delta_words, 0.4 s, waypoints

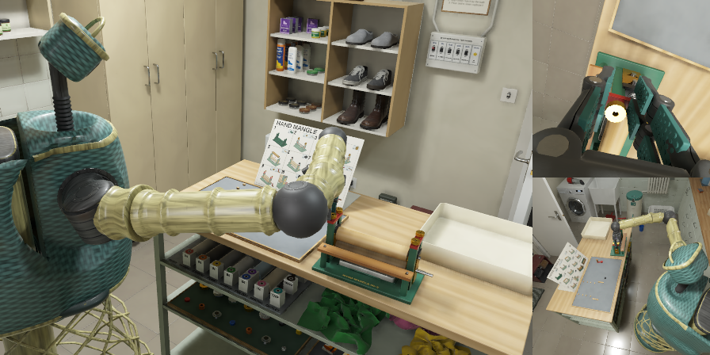R 215 716 1339, 0 100 -1, 51 0 86, 27. Base. Camera 908, 2 41 91, 100 -4 0

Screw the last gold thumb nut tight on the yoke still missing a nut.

R right 38 near 25 tipaway 0 B500500500
